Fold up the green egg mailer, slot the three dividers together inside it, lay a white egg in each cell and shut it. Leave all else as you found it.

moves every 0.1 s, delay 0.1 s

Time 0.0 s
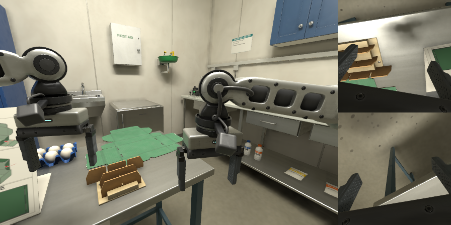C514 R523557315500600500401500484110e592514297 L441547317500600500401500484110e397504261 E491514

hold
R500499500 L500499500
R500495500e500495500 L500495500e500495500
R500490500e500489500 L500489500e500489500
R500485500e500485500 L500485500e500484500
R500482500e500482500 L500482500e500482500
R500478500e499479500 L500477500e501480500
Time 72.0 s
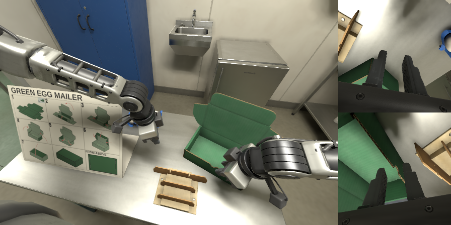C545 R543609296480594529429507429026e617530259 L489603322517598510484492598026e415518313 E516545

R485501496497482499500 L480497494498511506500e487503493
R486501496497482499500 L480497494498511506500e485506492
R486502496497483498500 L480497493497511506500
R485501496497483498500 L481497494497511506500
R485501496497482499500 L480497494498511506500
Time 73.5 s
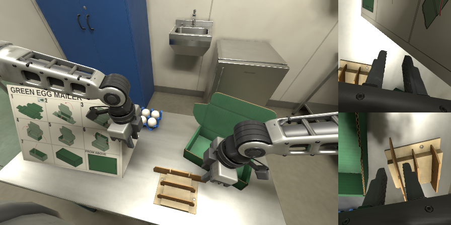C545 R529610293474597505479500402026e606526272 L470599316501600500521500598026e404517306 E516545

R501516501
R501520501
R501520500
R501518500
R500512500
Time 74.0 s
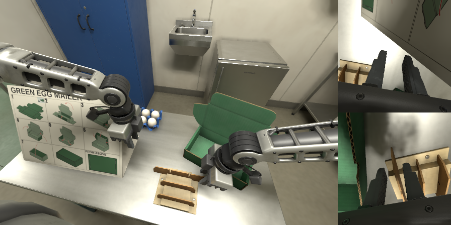C545 R530620293475597505479500402026e604532273 L470600316501600500521500598026e403518306 E516545

hold
R500501500
R500500500500500500497
hold
R500500500500500500497
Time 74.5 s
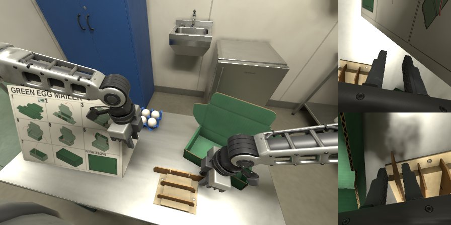C545 R530622293474597505479500402023e604533274 L470600316501600500521500598026e403518306 E516545

hold
R500500500500500500497
hold
R500500500500500500497
hold
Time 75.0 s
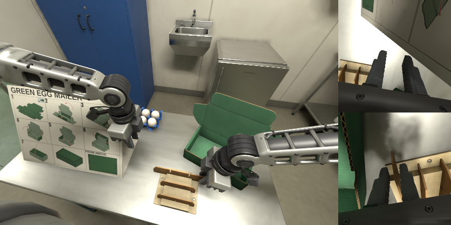C545 R530622293474597505479500402014e604533274 L470600316501600500521500598026e403518306 E516545

R500500500500500500497
hold
R500500500500500500497
hold
R500500500500500500497
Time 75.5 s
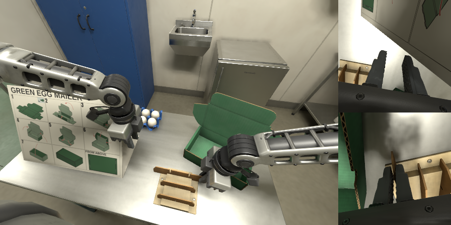C545 R530622293474597505479500402006e604533274 L470600316501600500521500598026e403518306 E516545

hold
R500499501
R500492500
R500484501
R500477500500500500506
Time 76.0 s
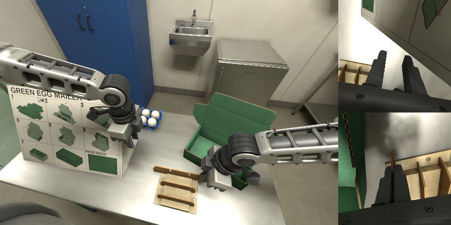C545 R530618293474597505479499402002e605531273 L470600316501600500521500598026e403518306 E516545

R500471501
R503469501
R507471502500502500500e506480492 L501500499
R517480506500505500500 L508502493
R529490510500508500500 L517505486
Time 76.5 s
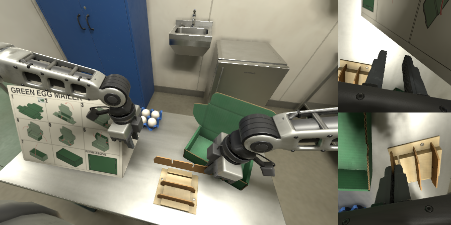C545 R534603295475597506476500403002e609521268 L472600314501600500521500598026e405518307 E516545

R536497513500511500500 L527508479
R539500514500511500500 L534510473
R539501514499511500500 L537511470
R539501514500511500500 L538511469e551508520
R539501514500511500500e512498480 L537511469e553508516
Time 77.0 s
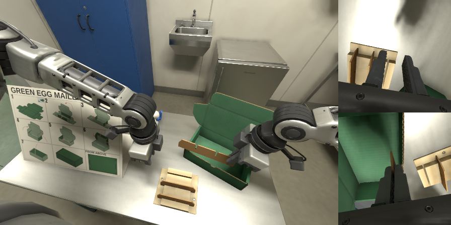C545 R552603301476597510458499409002e618521257 L487605302500600500521500598026e420520316 E516545

R536502513500511499500 L536510471
R524506510500507499500 L529508477
R512511504500504500500 L520506483
R504508501 L511503491
hold
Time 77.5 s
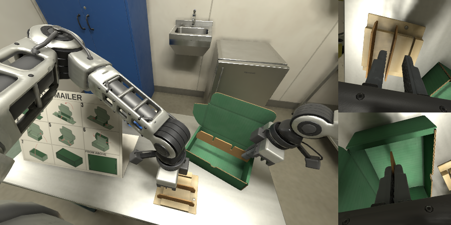C545 R566606306478597514446499416002e622523250 L503609288501600500521500598026e446526322 E516545

R500500500
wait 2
L500500500
hold
R499499501
hold
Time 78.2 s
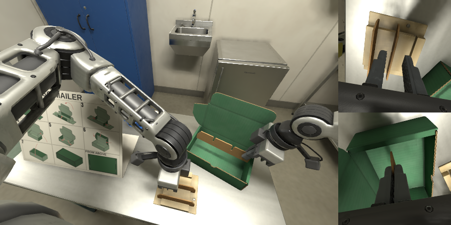C545 R566606306478597514446500416002e622523250 L503609288501600500521500598026e446526322 E516545

hold
hold
R500506500
R499513500
R499521500
R500526500
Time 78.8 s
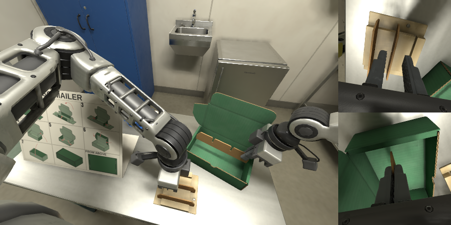C545 R565609306478597514446500416002e622524251 L503609288501600500521500598026e446526322 E516545

R500526500
R500523500
R500517500e496505507
R500511500e497501505
R500504501e498502503
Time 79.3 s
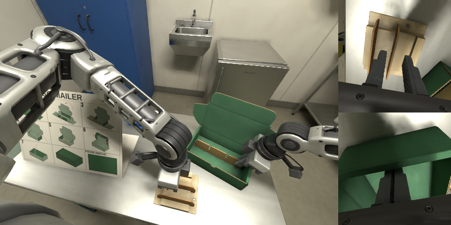C545 R565621306478597514446499416002e620530255 L503609288501600500521500598026e446526322 E516545

hold
hold
hold
L499505500
L498511501
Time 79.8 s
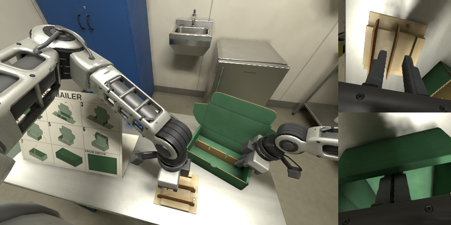C545 R565622307478597514446500416002e619530256 L503609289501600500521500598026e446526322 E516545

L497516501
L498519501
L499520500
L499518500e505510499
L500512500
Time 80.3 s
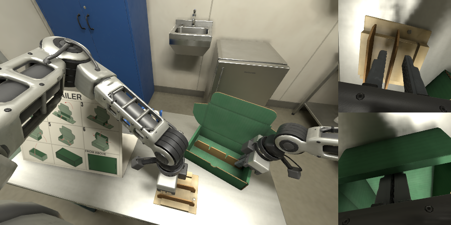C545 R565622307478597514446500416002e619529256 L502619289501600500521500598026e446532322 E516545

L500505500
hold
hold
L500500500500500500497
L500500500500500500497
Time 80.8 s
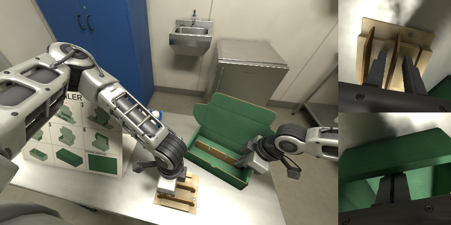C545 R565622307478597514446500416002e619530256 L502621289501600500521500598026e447534322 E516545

L500500500500500500497
L500500500500500500497
hold
L500500500500500500497
hold
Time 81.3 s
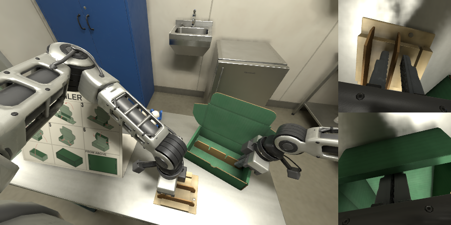C545 R565622307478597514446500416002e619530256 L502621289501600500521500598017e447534322 E516545

L500500500500500500497
hold
L500500500500500500497
hold
L500500500500500500497
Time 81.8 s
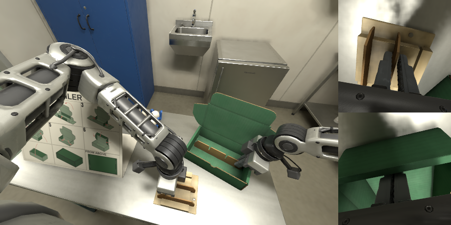C545 R565622307478597514446500416002e619530256 L502621289501600500521500598011e447534322 E516545

hold
L500500500500500500497
hold
hold
L500498500
L500491500
